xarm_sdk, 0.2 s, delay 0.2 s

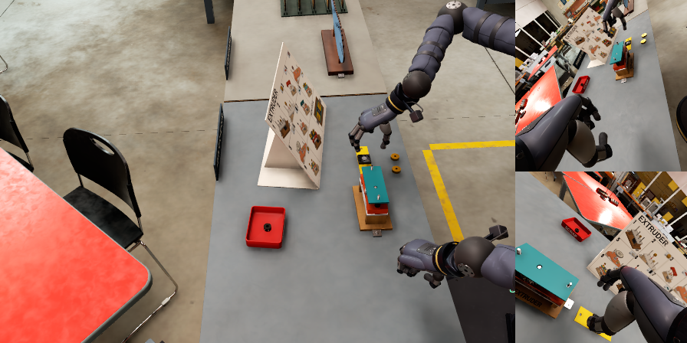R 503 -111 977, 0 0 -100, 97 25 0, 58, tips 15 10 124, 24 83 125, 6 83 125, -10 41 65, -22 40 58. L 360 324 1000, 0 0 -100, -76 65 0, 13, tips 17 -27 106, 17 -68 108, 7 -43 74, -10 -40 66, -21 -39 59. Base. Camera 487 973 1923, 23 -68 -70, -96 -25 -7
right.set_servo_cartesian([502.6, -111.0, 977.2, 179.7, 0.0, 104.4])
right.set_gripper_position(513)
right.move_thumb(14.8, 10.1, 124.3)
right.move_index(23.7, 82.9, 125.5)
right.move_middle(6.4, 83.2, 125.3)
right.move_ring(-10.1, 40.6, 64.5)
right.move_little(-21.9, 39.9, 57.8)
left.set_servo_cartesian([360.4, 323.8, 1000.1, 180.0, 0.1, -130.7])
left.set_gripper_position(118)
left.move_thumb(17.5, -27.1, 105.9)
left.move_index(17.1, -67.5, 107.8)
left.move_middle(6.6, -43.3, 74.4)
left.move_ring(-9.9, -39.9, 66.0)
left.move_little(-21.3, -38.7, 59.3)
base.move(0.0, 0.0, 0.0)

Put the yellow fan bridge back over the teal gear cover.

right.set_servo_cartesian([515.6, -175.9, 911.5, 179.8, 0.1, 104.4])
right.set_gripper_position(514)
right.move_thumb(14.7, 10.4, 124.3)
right.move_index(23.7, 83.0, 125.5)
right.move_middle(6.4, 83.4, 125.3)
right.move_ring(-10.1, 40.6, 65.7)
right.move_little(-21.2, 39.4, 58.9)
left.set_servo_cartesian([360.5, 324.4, 999.7, 180.0, 0.0, -130.7])
left.move_thumb(18.0, -27.0, 106.5)
left.move_index(17.7, -67.7, 107.6)
left.move_middle(6.6, -43.3, 74.6)
left.move_ring(-9.9, -40.0, 65.8)
left.move_little(-21.1, -38.6, 59.2)
base.move(-0.1, 0.0, 0.0)
